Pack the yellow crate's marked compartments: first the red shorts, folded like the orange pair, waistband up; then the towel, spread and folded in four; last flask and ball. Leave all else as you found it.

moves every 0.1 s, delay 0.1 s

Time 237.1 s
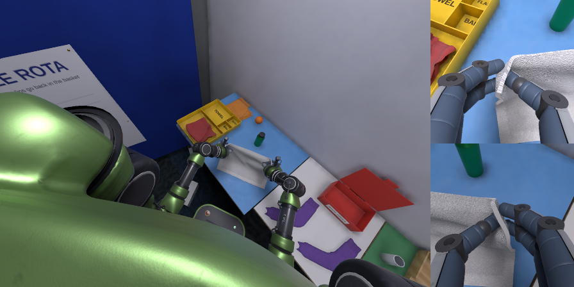C560 R580694331526570567596490473000t500492645i512504647m488505648e549654208 L517694359532570564584510447000t500506645i512494647m488493643e447654253

R512524521494499504500 L510524522493501502500
R512524521494499504500 L510524522493501502500
R511524520494499504500 L510524521493501502500
R511524520493499504500 L509523521493501502500
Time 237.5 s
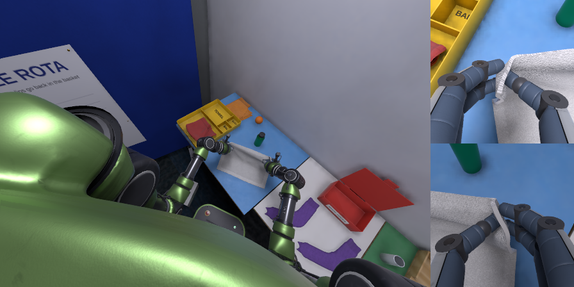C560 R583702338522575563597493475000t500492645i512504647m488505648e553656218 L520702366531575558583508446000t500506645i512494647m488493643e452656263

R511524520493499504500 L509523521492502502500
R512523520493499505500 L509523521492502502500
R511522519493498505500 L509522521492502502500
R511521518493498505500 L509521520492502502500
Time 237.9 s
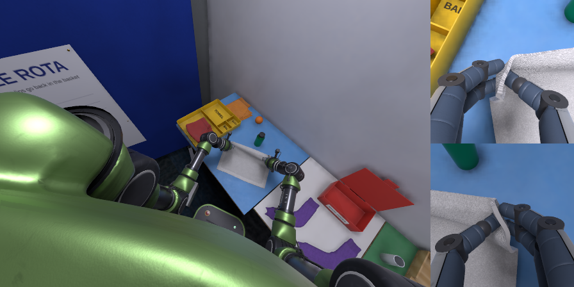C560 R586710344518580557597495477000t500492645i512504647m488505648e557656228 L523710372531580551582505444000t500506645i512494647m488493643e457656273

R511520518493498505500 L509520519492502502500
R510520517493498505500 L508520518492502502500
R510519517493498504500 L508519518492502502500
R509518516493499504500 L507518517492502502500
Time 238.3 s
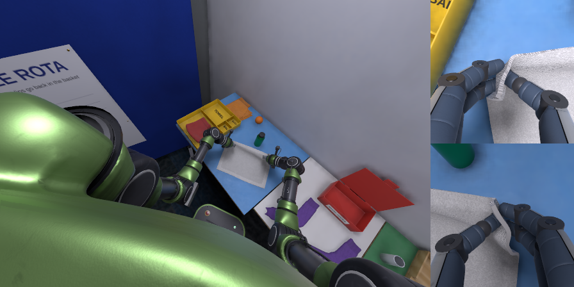C560 R588717350512585551598499479000t500492645i512504647m488505648e562654239 L525717378530585544581501442000t500506645i512494647m488493643e461654284

R509517515494499504500 L507516516493502502500
R508515514494498504500 L507515515493502502500
R507514513495498504500 L506514514494502502500
R506512512495498503500 L506513512495502502500
